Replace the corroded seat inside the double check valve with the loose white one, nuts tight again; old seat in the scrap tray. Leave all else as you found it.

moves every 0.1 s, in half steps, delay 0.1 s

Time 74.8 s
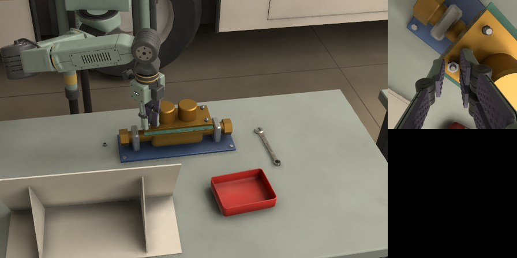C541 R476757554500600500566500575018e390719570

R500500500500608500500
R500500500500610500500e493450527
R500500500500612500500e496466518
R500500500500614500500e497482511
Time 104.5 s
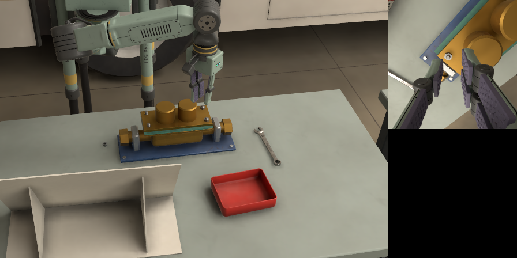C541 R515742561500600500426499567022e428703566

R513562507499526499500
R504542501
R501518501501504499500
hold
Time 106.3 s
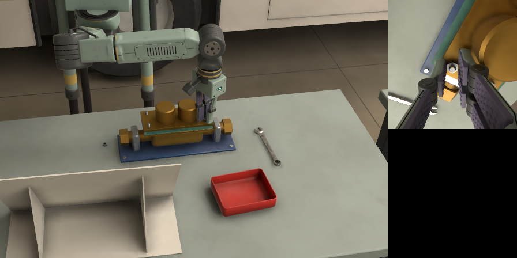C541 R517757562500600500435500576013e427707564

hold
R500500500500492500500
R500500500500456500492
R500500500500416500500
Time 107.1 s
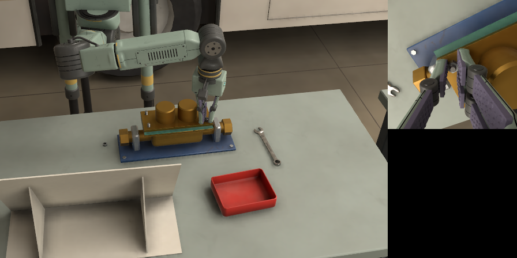C541 R517757562500600500400500507011e429716560

R499500499500390500500
R499500499500392500500e499506499
R499500499500390500500
R499500499500390500500e497498500
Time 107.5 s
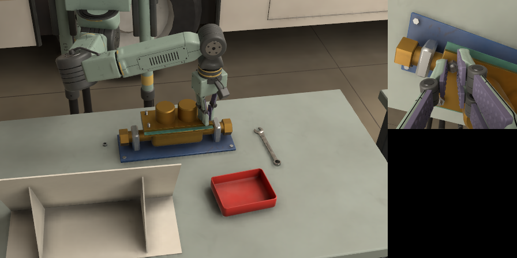C541 R517757562500600500425500434011e430719559

R499500499501390499500e497498500
R499500499500390500500
R500500497500390500500e499496501
R500500497500392500500
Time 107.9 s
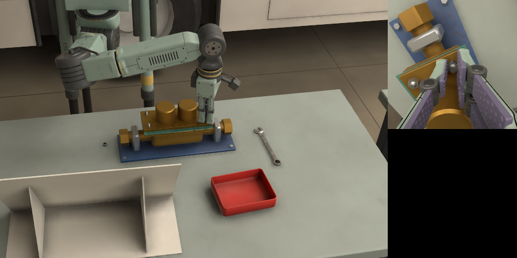C541 R517757562500600500494500400011e430719559

R500500497500390500500e500502500
R500500497500390500500e497494503
R501500499500390500500
R501500499500392500500e497498500
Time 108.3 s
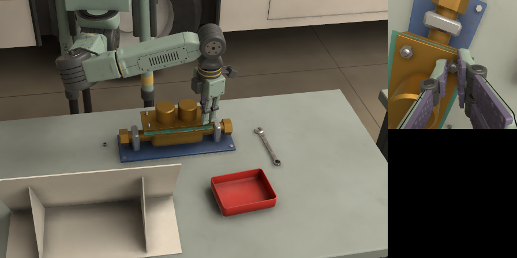C541 R517757562500600500566500425011e430719559

R501500499501390499500e499494501
R501500499501388499500e497498500
R501500499500390500500e497494503
R501500499499390499500
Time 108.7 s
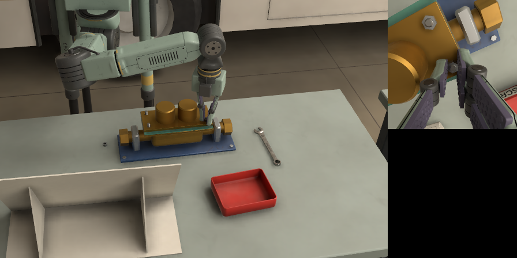C541 R517757562500600500600500494011e430719559

R501500499499390499500e500500500
R501500499500392500500e499494501
R501500499500396500500
R500500500500404500500
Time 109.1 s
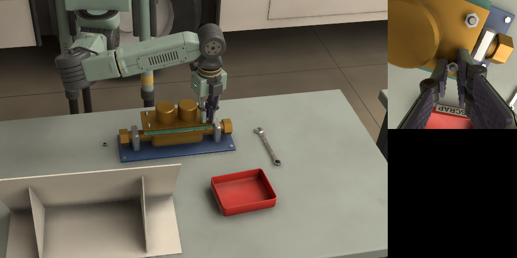C541 R517757562500600500575500566011e430719559

R500500500500434500500
R500500500500468500510
R501500501500490500507
hold
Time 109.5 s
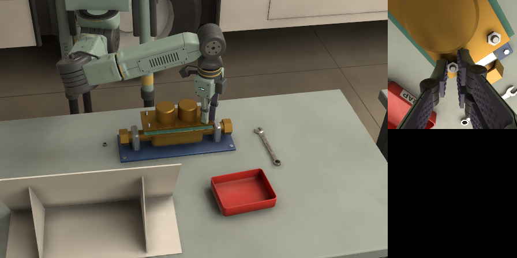C541 R517757562500600500543500590013e431722558

R500500500
R500500500500508500500
R500500500500546500500
R500500500500586500500
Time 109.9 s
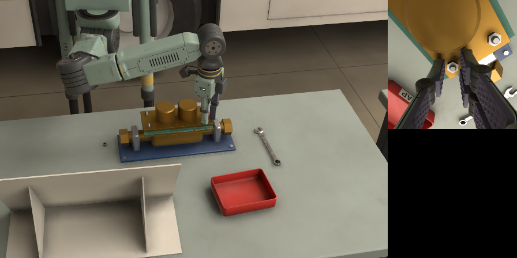C541 R517757562500600500547500588018e430721559

R500500500500608500500
R500500500500612500500
R500500500500612500500
R500498500500612500500
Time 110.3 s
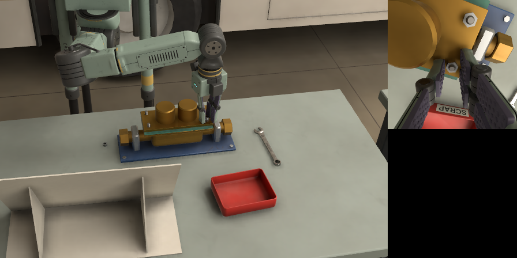C541 R517757562500600500595500531018e429714561

R500498500501612499500
R500500500500612500500e494486506
R499500499500614500500
R500500500500612500500e499504499
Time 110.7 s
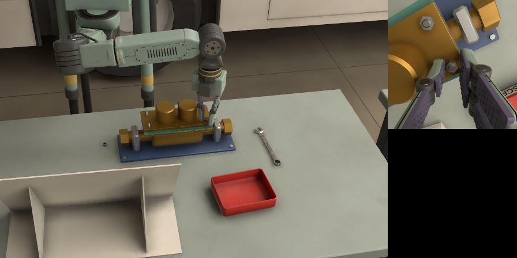C541 R517757562500600500589500454018e428710563

R500500500500614500500
R500502500500614500500e501510496
R499498499500614500500e500500500
R500500500500612500500e499504499
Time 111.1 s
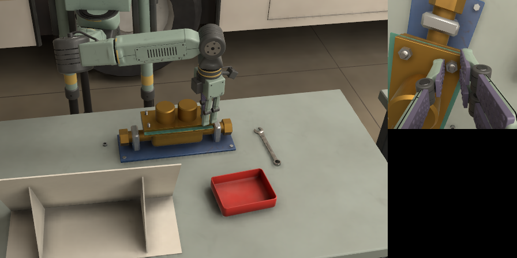C541 R517757562500600500528500404018e428711562

R500500500500612500500e499496501
R501500501500612500500e501504499
R500500500500614500500e501502499
R500500500500614500500e500494503
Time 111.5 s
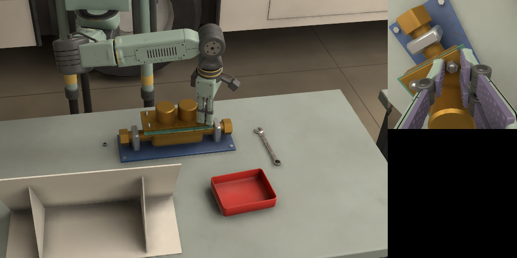C541 R517757562500600500450500413018e428711562

R500500500500612500500e500500500
R500500500500612500500e500500500
R500500500500612500500e503506497
R499500501500614500500
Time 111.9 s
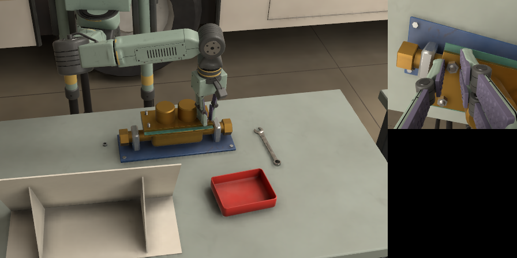C541 R517757562500600500403500476018e428710563

R500500500500612500500e501502499
R500500500500612500500e501498501
R500500500500612500500e501502499
R499500499500606500489e500500500
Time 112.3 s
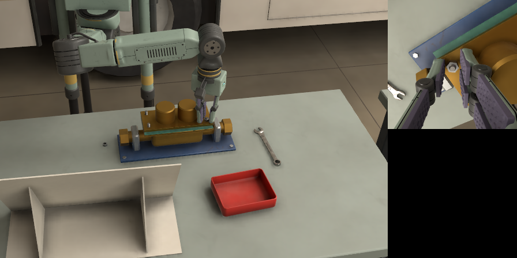C541 R517757562500600500415500553018e428710563

R500500500500568500500
R500502500500530500500
hold
hold
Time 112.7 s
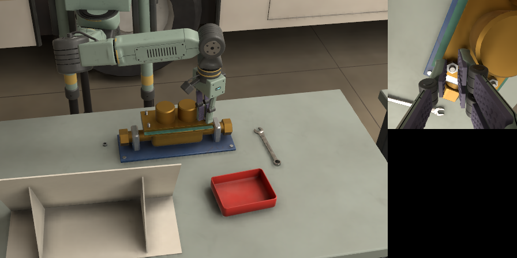C541 R517757562500600500444500583013e427709563

hold
hold
R500498500500456500500
R500498500500410500500
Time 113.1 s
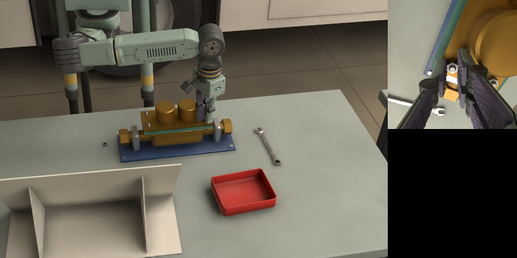C541 R517757562500600500441500581012e428710563

R500498500500390500500e510538484
R500498500500388500500
R500498500500388500500
R500498500500386500500
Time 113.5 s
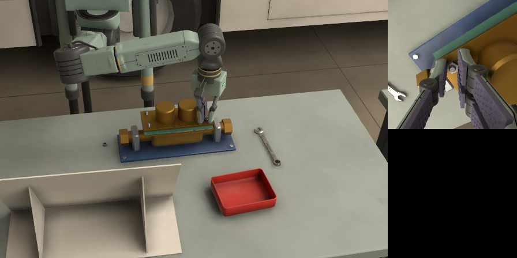C541 R517757562500600500401500517012e429718560

R500498500500388500500e503506497
R500498500500386500500
R500498500500386500500e497492503
R500498500500386500500e499498501
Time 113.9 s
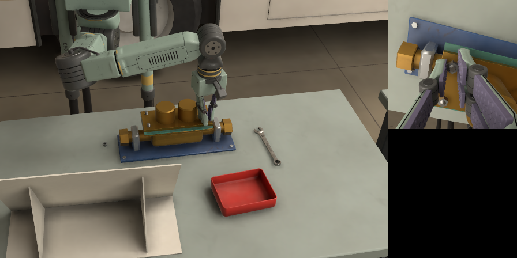C541 R517757562500600500420500440012e430719559

R500498500500388500500e500500500
R500498500500388500500e499496501
R500498500500386500500
R499498499500386500500e500500500
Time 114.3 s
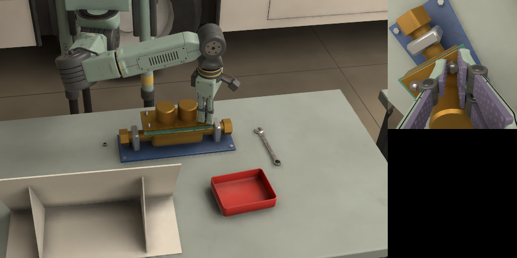C541 R517757562500600500487500401012e430719559

R499498499500388500500e499496501
R499498499500388500500e499496501
R499498499500386500500e497492503
R499498499500388500500
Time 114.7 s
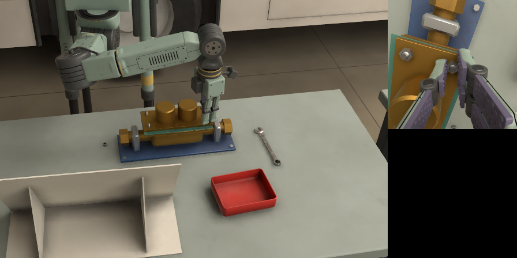C541 R517757562500600500562500422012e430719559

R499498499499386499500e500500500
R500498497499386499500e497500500
R500498497499388499500e500498500
R501498499500386500500e500492503
